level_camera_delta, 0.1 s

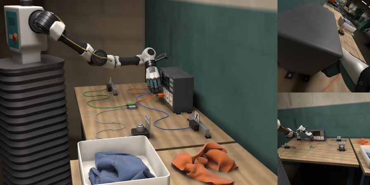R 110 575 2041, 20 98 -3, 2 -4 -100, 20, tips 9 32 123, 21 65 126, 4 69 126, -14 63 122, -28 61 109. Base. Camera 641, 0 28 96, 100 1 0

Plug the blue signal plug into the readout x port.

R512497510502504498485t511534484i499477491m500485495r502492497l500500500 B500500500
